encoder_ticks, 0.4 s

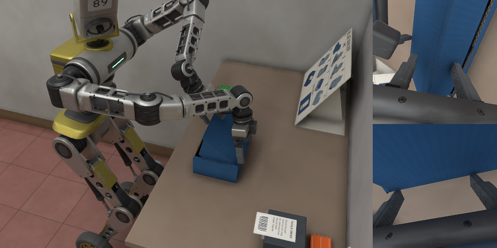R joints 90 0 -93 41 -94 82 38, 608 -24 91, 16 0 -99, -8 100 -2, 110. L joints 126 10 -124 109 80 -61 15, 474 26 147, 56 5 -83, -83 -6 -56, 57. Torso joints 348. Base. Camera 833 -992 985, -32 71 -63, 91 41 -1
3077,2043,994,2518,978,2980,2479,110,3479,2159,641,3289,2963,1356,2215,57,348,0,0,2048

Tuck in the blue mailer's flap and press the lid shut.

3069,2047,998,2519,987,2978,2474,110,3463,2151,629,3299,2921,1361,2255,46,347,0,0,2048
